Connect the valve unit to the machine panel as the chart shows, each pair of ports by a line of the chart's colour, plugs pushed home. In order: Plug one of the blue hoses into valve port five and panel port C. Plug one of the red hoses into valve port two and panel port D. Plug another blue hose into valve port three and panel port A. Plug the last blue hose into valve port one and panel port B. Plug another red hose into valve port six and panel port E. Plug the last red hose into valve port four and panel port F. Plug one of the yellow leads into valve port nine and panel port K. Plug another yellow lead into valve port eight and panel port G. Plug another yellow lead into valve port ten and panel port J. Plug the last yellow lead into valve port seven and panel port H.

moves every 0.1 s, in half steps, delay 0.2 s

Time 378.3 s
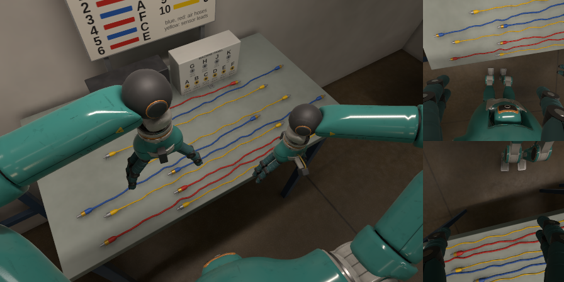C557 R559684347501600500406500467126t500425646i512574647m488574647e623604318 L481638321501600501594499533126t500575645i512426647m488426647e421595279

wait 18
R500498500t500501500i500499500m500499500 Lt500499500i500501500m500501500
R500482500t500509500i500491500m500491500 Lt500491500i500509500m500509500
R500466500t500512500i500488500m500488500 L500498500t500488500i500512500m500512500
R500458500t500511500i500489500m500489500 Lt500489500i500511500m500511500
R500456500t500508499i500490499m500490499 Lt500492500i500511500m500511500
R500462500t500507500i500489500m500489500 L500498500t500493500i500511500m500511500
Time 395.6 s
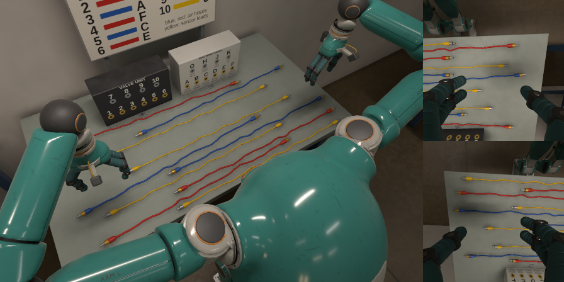C557 R596661425500600500421500438081t500450645i512549647m488549647e662626398 L439661327500600500410500456081t500550645i512451647m488451647e433626256

R491518555502536501500t500511490i500488489m500488489 L501516557502464501500t500489490i500512489m500512489
R490518562502536501500t500512487i500488486m500488486 L502516563502464501500t500487487i500513486m500513486
R490518562502536501500t500510491i500489491m500489491 L503518566502464501500t500490491i500511491m500511491
R490520562502536501500t500507494i500489495m500489495 L503518566502464501500i500511495m500511495
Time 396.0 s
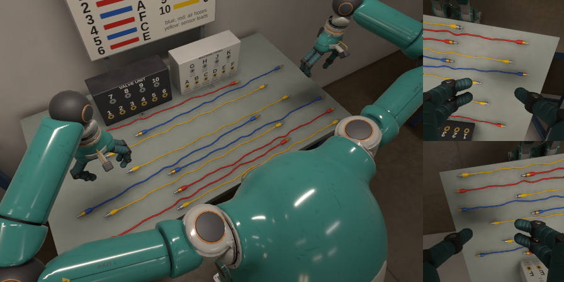C557 R594664434500600501410500457057t500462637i512536638m488536638e660626401 L440664336500600501422500437057t500538637i512464638m488464638e430626263

R489520564502536501500i500490499m500490499 L503518566502464501500i500509498m500509498
R490518562503536500500t500502499i500494499m500494499 L503518566503464502500t500498500i500506499m500506499
R489518561504536501500t500503500i500494499m500494499 L501518567503464502500t500497501i500505500m500505500
R489520561504536501500t500506501i500495500m500495500 L503518566502466501500t500494501i500505500m500505500
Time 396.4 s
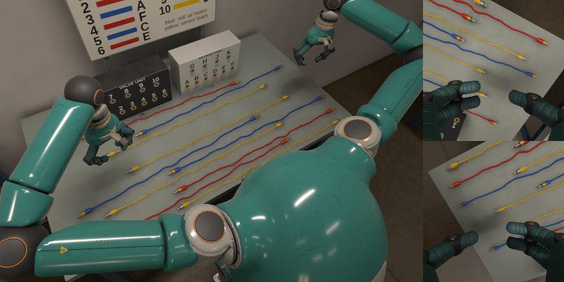C557 R592668448499600501401499484036t500471629i512524631m488524631e655629408 L440668351499600501442500418035t500529629i512476631m488476631e426627277

R489524561503536500500 L504522564502466501500t500494500e499500560
R490526559502536501500t500504500i500498500m500498500 L504524564500464503500
R491528557502536501500t500504500e471508524 L502526563502464504500t500496500
R491532557503536500500t500504500 L502530560503464502500t500497500
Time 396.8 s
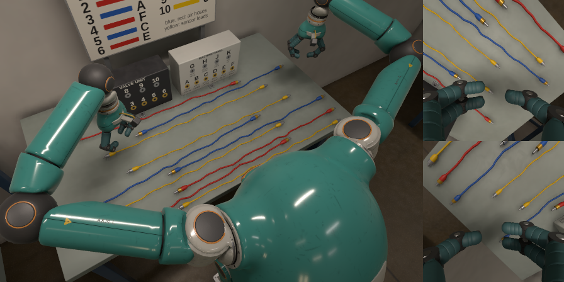C557 R590673462500600503401500511025t500476630i512519631m488519631e649633415 L441672365498600502467501406025t500523630i512481631m488481631e424628292

R489536554504536498500t500501499i500498499m500498499 L501536557502464501500t500499499i500503499m500503499
R491542550503536500500t500502500i500501500m500501500 L502540556500466503500t500498500i500501500m500501500
R492542549504536501500t500501500i500501500m500501500 L502540556500466503500t500499500i500499500m500499500
R494544547503534500500i500501500m500501500 L503544551502464501500i500499500m500499500
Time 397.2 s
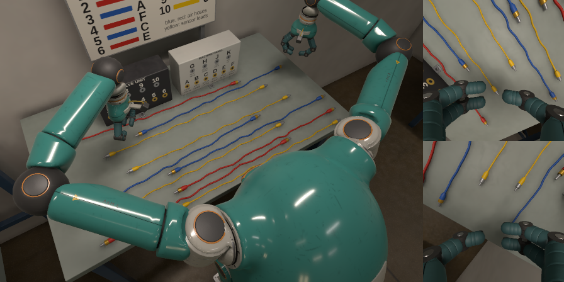C557 R587681474501600504408500539021t500480629i512518630m488518630e642635421 L441679379496600501494501400020t500520629i512483630m488483630e425630305

R492548543503534500500 L502548548502464504500
R493550541503536500500 L501550547502464504500
R494550540503536500500 L502548543500466503500
R493548537503536500500 L503546541502466501500
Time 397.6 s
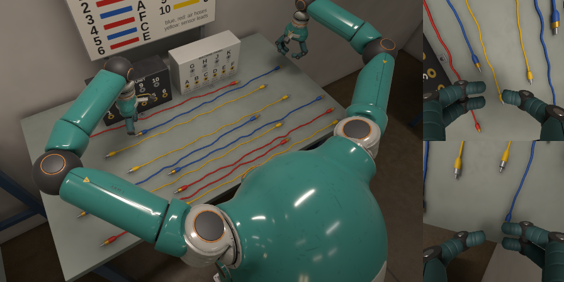C557 R586691484503600505422499562021t500481630i512518630m488518630e635640425 L441690390493600500522501402020t500519630i512482630m488482630e427634317

R494542533502536497500 L502540536502464501500
R494534525501534498500 L500532527500466503500e514508532
R498518513503520500500 L500518514499480502500
hold
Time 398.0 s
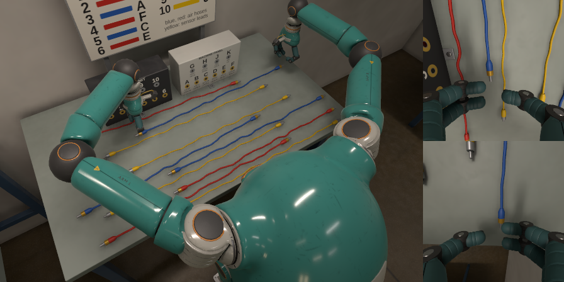C557 R584701492505600505442499581021t500481630i512518630m488518630e628645429 L441699398493600498547501412020t500519630i512482630m488482630e430639326

hold
R498498499500500500500
hold
R499504502 L502504501
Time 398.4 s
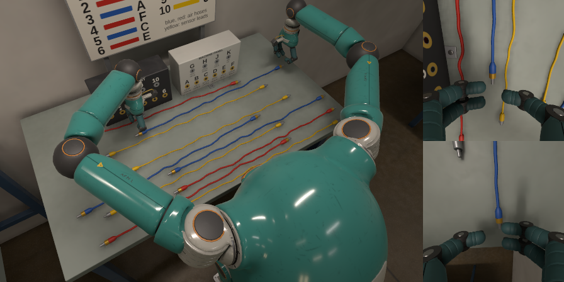C557 R585702493506600506446498584021t500481630i512518630m488518630e626647429 L442700400493600497552501415020t500519630i512482630m488482630e431639328

R495524504500498500500 L507522505
R491544506500494500500 L511542508498498499500
R490552507500494500500 L510554510497496498500
R493550507500494500500 L507552510
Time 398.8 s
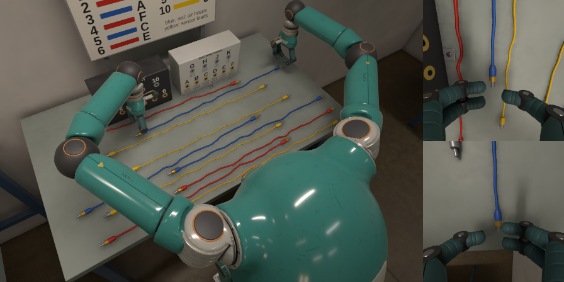C557 R584706494506600506445498584021t500481630i512518630m488518630e625648430 L443704400493600497552501415020t500519630i512482630m488482630e431640329

R495544504 L507544505498498499500
R498536503500498500500e496508499 L503534502498498499500
R497526500 L502528501
R498520499 L500522500
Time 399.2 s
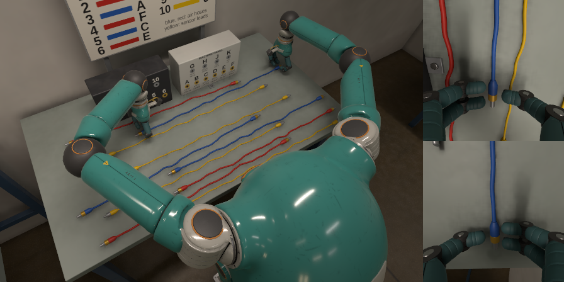C557 R582717495506600506442499582021t500481630i512518630m488518630e623653431 L444715402494600494554498416020t500519630i512482630m488482630e433647333

R500512500 L500512500
Ri500500501
L500504500
Li500499501
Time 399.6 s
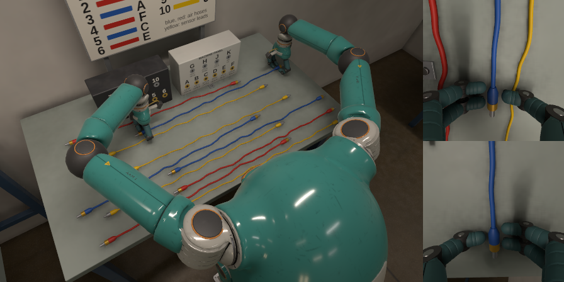C557 R582719495505600506442498582020t500481629i512518630m488518630e623653431 L444718402494600494554498416020t500519629i512482630m488482630e433648333

Rt500503500i500497501m500496500 Lt500496500i500503501m500504500
R500500500t500504500i500496501 L498500499t500495500i500504501m500505500
R500494500i500496501m500495501 L498498499500498500500
Rt500503500i500496500m500495500 Lt500496500i500505500m500505500
Rt500503500i500495500m500495500 Li500505500m500505500
R500498500t500503500i500495500m500495499 Lt500502500i500505500m500499500
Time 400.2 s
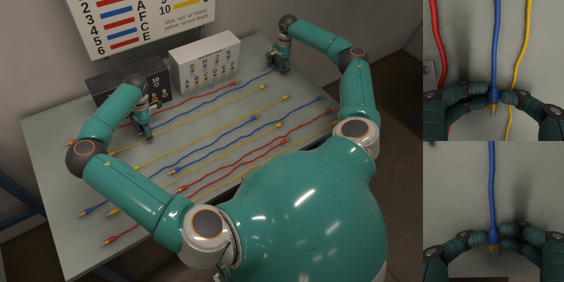C557 R582719495505600506442499582014t500484629i512515630m488515630e622653431 L444718402494600494555498416013t500515629i512485631m488486630e433648333

Rt500498500i500495500m500500499 Lt500499499i500502499m500502499
Rt500501499i500499499m500498499 Lt500494496i500505497m500506497
Rt500506496i500496497m500495497 Lt500489494i500507495m500509495
Rt500511494i500495496m500492496 Lt500491496i500506497m500507497
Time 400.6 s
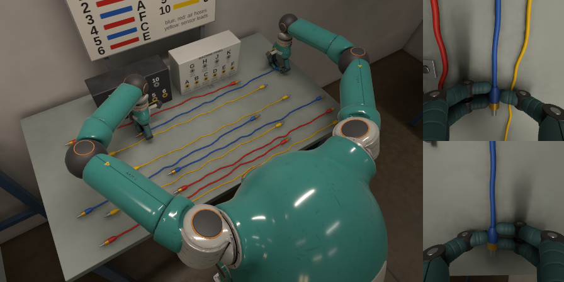C557 R582718495506600506442499582010t500485630i512511631m488512631e623653431 L444717402494600494555498416011t500516630i512489631m488487631e433648333

R500498500t500508496i500496497m500494497 L500498500
R501484498t500508496i500494497m500493497 L501484498
R502468494 L503464495m500507497
R501450488 L509444491t500492496i500507497e499466492
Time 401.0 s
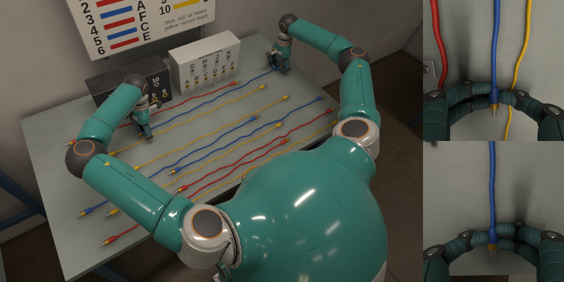C557 R582718495506600506442499582007t500487629i512511630m488511630e623653431 L444717402494600494555498416007t500513629i512489630m488489630e433648333

R499438480500498500500i500493497 L513432489500502500500
R491432464500490500500 L519432487500510500500
R484434447500482500500t500509495m500492496 L526442481498520499500
R478446438500474500500i500493496 L528452481498528499500
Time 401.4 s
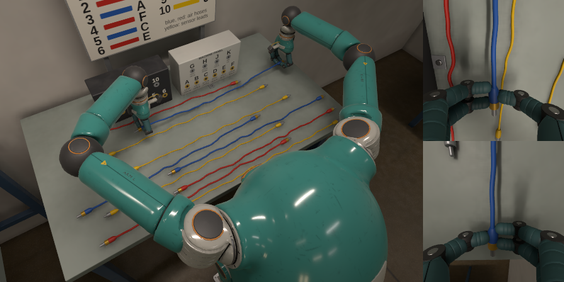C557 R582708492505600506442498581007t500487629i512510630m488511630e626648430 L446706400494600495554499416007t500513629i512489631m488489631e432642331

R474458433498468499500t500510495i500492496m500491496 L527462482500534500500
R470468428497464500500t500510494 L530468485500538500500
R467474425497464500500t500511494i500491495m500490495 L532474483500538500500
R468478424498464499500t500512493i500490495 L534476480500538500500e498482489
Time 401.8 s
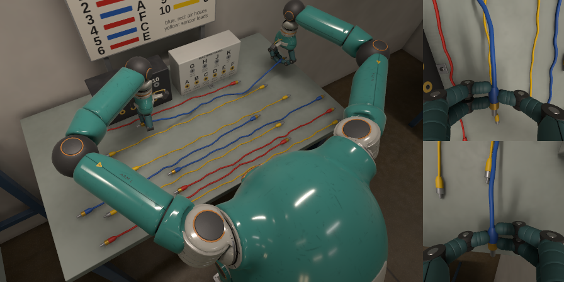C557 R577696479505600507427498569007t500487629i512510631m488511630e633643427 L452695396493600496536499407007t500513629i512489631m488489631e432637328

R467478425498464499500e512482494 L536478481501536498500
R462482426497464500500m500489495 L539482483500538497500
R455486429497464500500 L540486492498538499500
R446496437498464499500 L538502505500536500500
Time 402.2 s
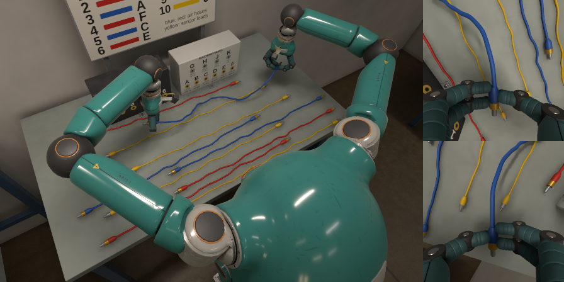C557 R570690462503600508411499546007t500487629i512510631m488511631e636639424 L459690392492600499508499400007t500513629i512489631m488489631e431633326

R439500444497464500500 L532512520500536500500
R430508453497464500500 L522522528498538499500
R426516462500464500500 L514526532500538497500
R424522473500464500500 L507528535501536498500
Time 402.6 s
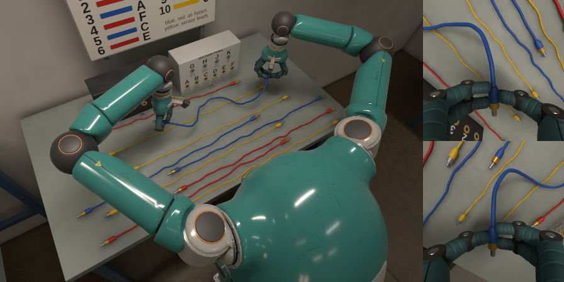C557 R559689448501600507402499520006t500487630i512510631m488510631e631639427 L467689393492600501479499402007t500513629i512489631m488489631e433634329

R422526479497464500500e433516519 L502530536503536500500
R421530483497464500500e430518516 L502532536501538498500
R422530486500466500500e428520512 L500530534500538500500
R422534489500466500500e430524509 L497530535500538500500
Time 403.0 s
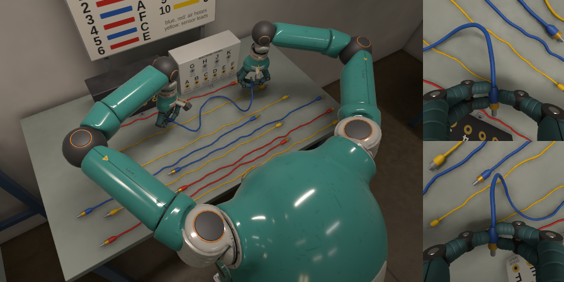C557 R542693441499600506400500492006t500487630i512510631m488510631e617643431 L469695401494600503452499412007t500513629i512489631m488489631e435638335

R422532496500464503500e431520505 L495526535503538500500
R429540506500464500500 L490530532501536498500
R436542521502464501500 L483526534500536500500
R451536534500468503500 L480524535500534500500
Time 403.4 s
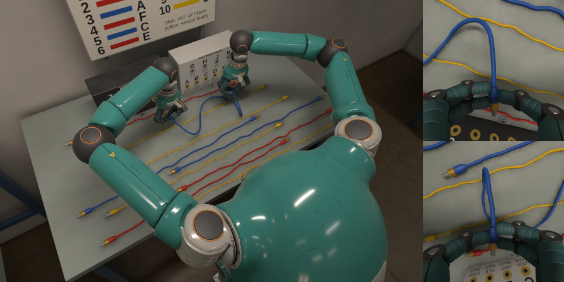C557 R525700438498600506406500465006t500487630i512510631m488510631e601648433 L469702408495600504429500430007t500513629i512489631m488489631e438643339

R466528542499474502500 L480520535501530498500e513508516
R478516538500484500500 L480512535502518501500
R484506530 L484504530502506501500
R490502517 L490502517
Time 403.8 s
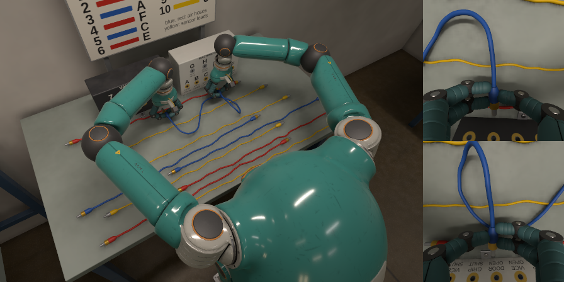C557 R513708445496600504417500444006t500487630i512510631m488510631e590653433 L465707416497600505413500450007t500513629i512489631m488489631e440646343

L497500505
hold
hold
hold
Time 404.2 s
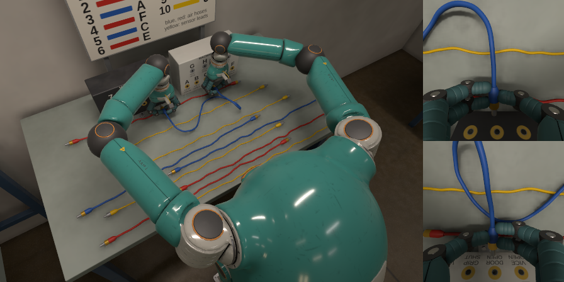C557 R511709449496600505419500441006t500487630i512510631m488510631e587653432 L462708420497600506412500452007t500513629i512489631m488489631e443647345

B503503499
B506506498
B507507498
hold
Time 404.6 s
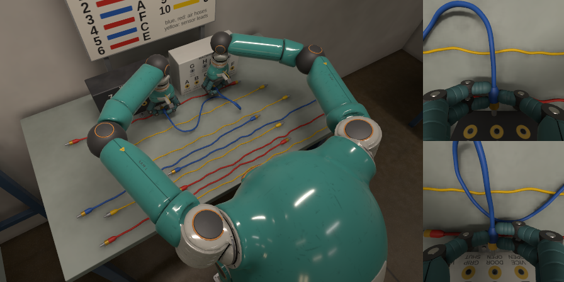C557 R511709449496600505419500442006t500487630i512510631m488510631e587653432 L462708420497600506412500452007t500513629i512489631m488489631e442647346

hold
hold
hold
hold
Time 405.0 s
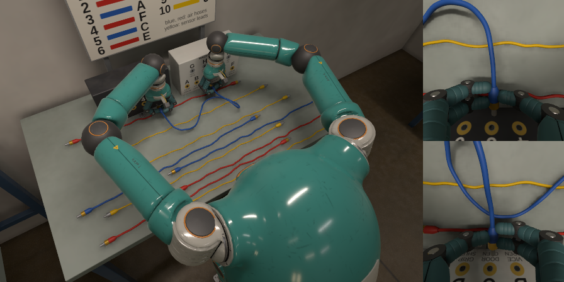C557 R508709450496600505419500442006t500487630i512510631m488510631e585653433 L459708421497600506412500453007t500513629i512489631m488489631e439647347

hold
hold
hold
R497500508502500501500 L497500508502500501500
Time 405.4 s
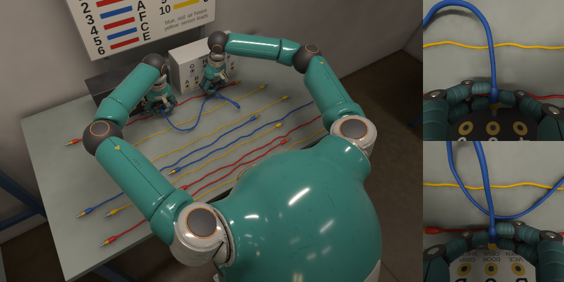C557 R508709450496600505419500442006t500487630i512510631m488510631e585653433 L460708421497600506412500453007t500513629i512489631m488489631e440647346

R493500517503502502500 L492500514503502502500
R493500517505502503500 L491500516503502502500
R495500514505502503500 L495500514505502503500
R497500508 L497500508
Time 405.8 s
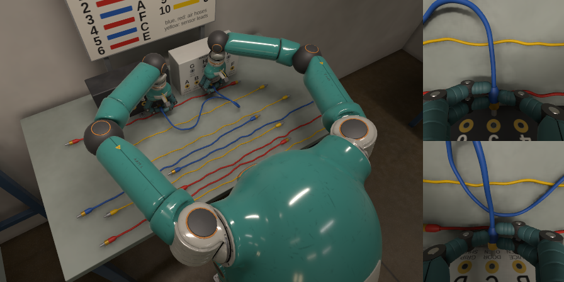C557 R508709452496600506418500442006t500487630i512510631m488510631e584653433 L459708423496600507412500453007t500513629i512489631m488489631e440647347

R499500502502500501500
hold
hold
R496502509 L497502508498498499500
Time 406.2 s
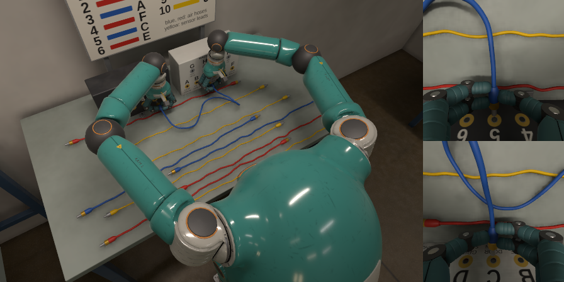C557 R507709453494599509418500443006t500487630i512510631m488510631e584653433 L458708425495599509411500454007t500513629i512489631m488489631e441647348

R491502516502500501500 L494502513
R491502513 L495502511
R494500508 L494500508
R497500505 L495498507
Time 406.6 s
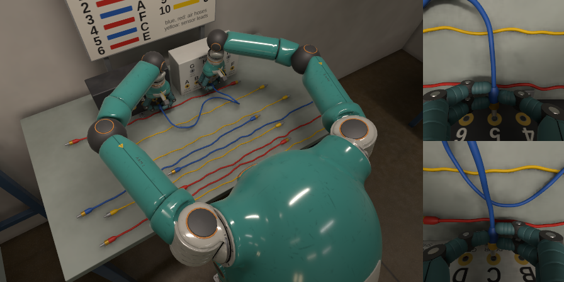C557 R506709455494599509418500443006t500487630i512510631m488510631e583653433 L458708426496600508412500453007t500513629i512489631m488489631e442648349

R497500505 L498498506500500500500
R495500507 L497500508
R494500508 L494500508
hold
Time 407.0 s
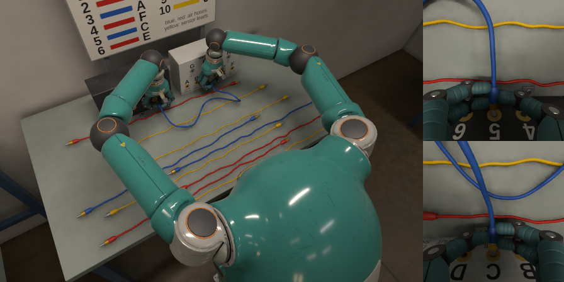C557 R505709457494599509418500443006t500487630i512510631m488510631e582654432 L457708428496600508412500453007t500513629i512489631m488489631e443648350

Lt500491495m500508496
R498500503 Lt500490494i500508495m500509495
Lt500489494i500509495m500510495
Rt500514491i500488493m500487493 Lt500487492i500512494m500512494
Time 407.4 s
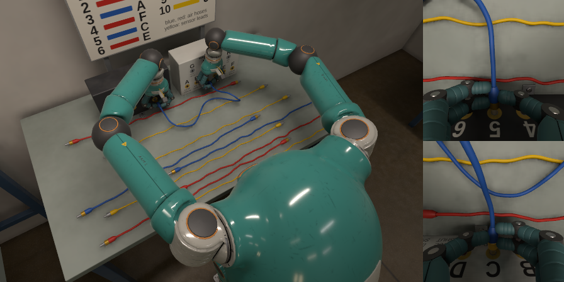C557 R505709457494599509418500443006t500487630i512510631m488510631e581654432 L456708428496600508412500453007t500513629i512489631m488489631e444648350

R498500503498500499500t500519487i500484490m500483490 L496500502498502499500t500482487i500515490m500516490
R498500506497500498500t500520486i500484489m500483489 L495500504497502498500t500481487i500516490
R495500511i500483489m500482489 L493502510m500516490
R491502516498498499500 L490502515
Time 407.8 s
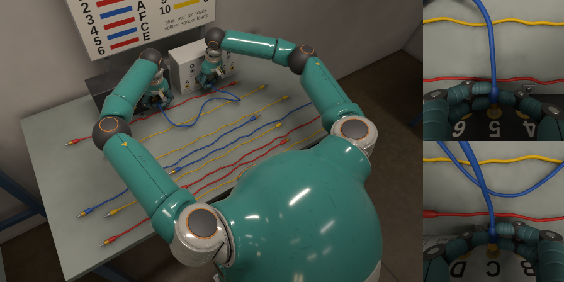C557 R505709457494599509418500443006t500487630i512510631m488510631e581654432 L456708428496600508411500454006t500513629i512490630m488489630e444648351

R490504518502496501500 L489504519502498501500i500516490m500517490
R490504518503496502500 L490504518503496502500
R490500518500498500500 L489500516500496500500
R490498518494500498500 L489498516495498497500
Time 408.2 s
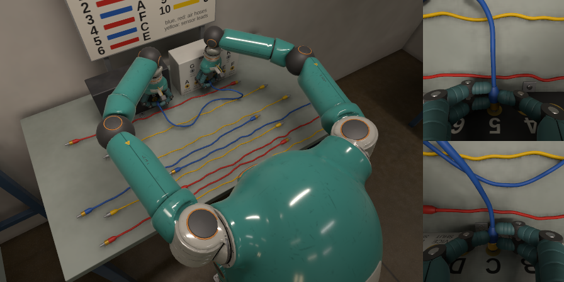C557 R504709459494600508419500441006t500487630i512510631m488510631e578654432 L455708430496600507412500453006t500513629i512490631m488490630e446649352

R489498516496506499500 L489500516497504498500
R487500515500510500500 L487500515500510500500
R490504510503506502500 L489504512503508502500
R493504510507502505500 L491504509507502505500
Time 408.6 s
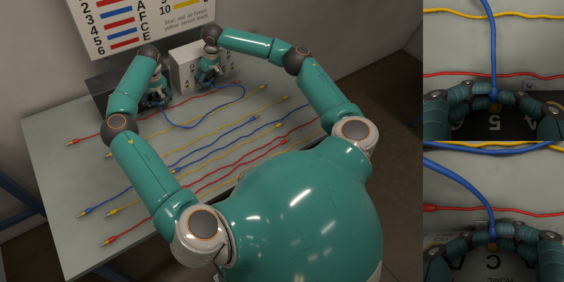C557 R503709460496600506418500443006t500487630i512510631m488510631e576654431 L454708431498600505411500454006t500513629i512490631m488490630e447649354

R492504511503498502500 L492504511503496502500
R494502513500496500500 L492502511498494499500
hold
hold
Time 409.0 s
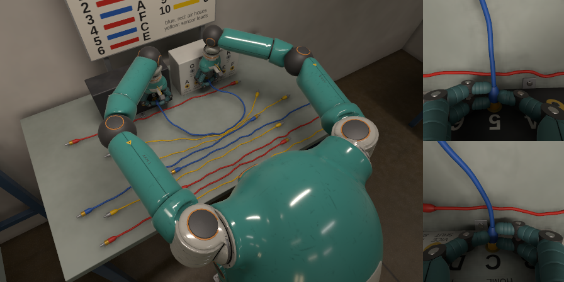C557 R503709460495600508418500443006t500487630i512510631m488510631e577654431 L454708431496600507411500455006t500513629i512490631m488490630e446649353

R497502505500500500500 L497502505
R500502500t500515490i500488492m500488492 L498502499t500486490i500511493m500512493
Rt500505496i500498497m500498497 L500502497t500496497i500502498m500502498
R500502500t500497499i500505499m500505499 Lt500503500i500495500m500496500
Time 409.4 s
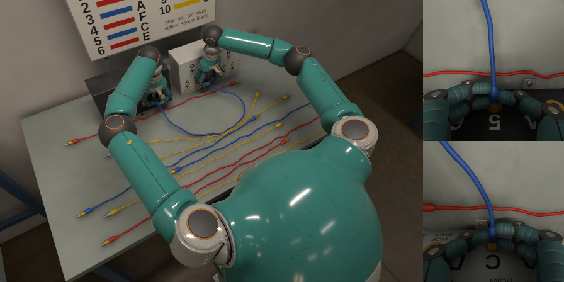C557 R503709460495600508418500443006t500487630i512510631m488510631e577654431 L454708431496600507411500454006t500513629i512490631m488490630e447649353

Rt500496500i500506500m500506500 Lt500504500i500494500m500495500
R501496498i500505500m500505500 L501498498t500504500i500495500m500495500
R506478492t500488501i500511500m500511500 L506480492t500506501i500495500m500494500
R511460484t500482500i500517500m500517500 L510460482t500504500m500496500e488470486
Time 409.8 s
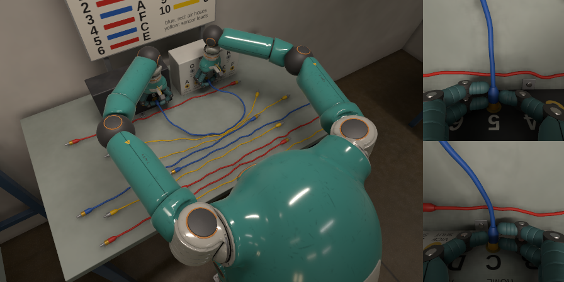C557 R503709460495600508418500443013t500484629i512514631m488515631e578654431 L454708430496600507411500454013t500516629i512485631m488486630e446649353

R520456468500504500500t500482506i500524511m500523511 L522452462500494500500t500502500i500498500m500498500
R527460458498512499500t500482514i500522516m500521516e534474507 L534454441500488500500
R526472460498524499500t500486515m500514513 L526462425500478500500
R521482466498532499500m500506506 L507472414498468499500
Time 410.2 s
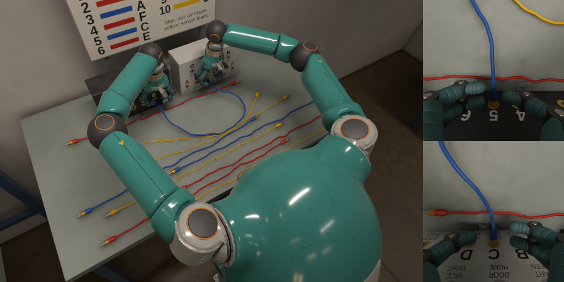C557 R507701455495600508417500445051t500467633i512534637m488534637e581651432 L458700424496600507413500451021t500520629i512482631m488481631e443644349

R521490471497536498500 L474484418500462497500
R521490473497538498500 L443490428500460497500e454486426
R525492478498536499500 L424494437498462499500e462488432
R532492486498536499500t500500499 L417496444498462499500e467494433
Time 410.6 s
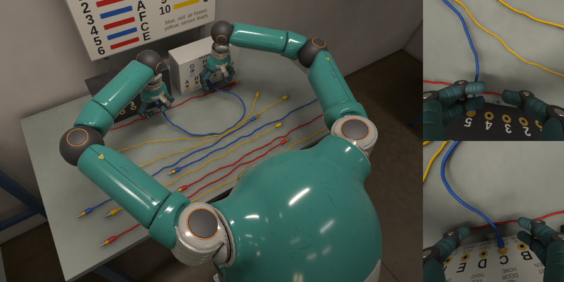C557 R512697447497600507406500467073t500455646i512544647m488544646e587647433 L456694407495600507427501432021t500520629i512482631m488481631e432639336

R535494493497536500500 L418498447498462499500e472498436
R535492503497536500500 L416496449500464500500e476496440
R536496508498538499500 L415498450500464500500e481492440
R535498513498538499500 L415498450500462500500
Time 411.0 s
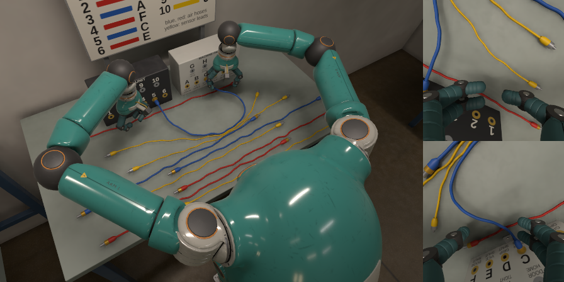C557 R519695445499600507400499494073t500455645i512544647m488544646e593646434 L438693394494600505450501414021t500520629i512482631m488481631e425638321

R532498517497536500500 L414496449499462502500
R532500520497536500500 L415498447499462502500
R530502523498538499500 L414498449500462500500
R529502525498538499500 L414498452500462500500
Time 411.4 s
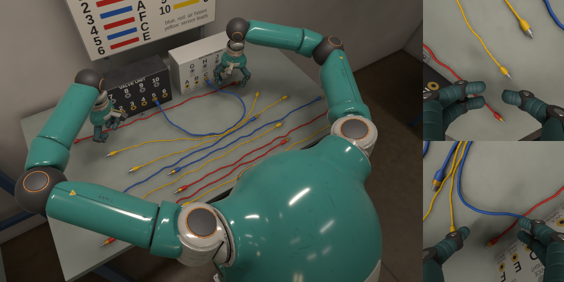C557 R526695448501600505403500523073t500455645i512544647m488544646e599646434 L420693383493600503476501403021t500520629i512482631m488481631e421637308

R526504526497536500500 L410502464500462500500
R525508527499536502500 L408508482500462500500
R524512529500536500500 L410518510499462502500e505508535
R519514528500536500500 L419524536500464503500
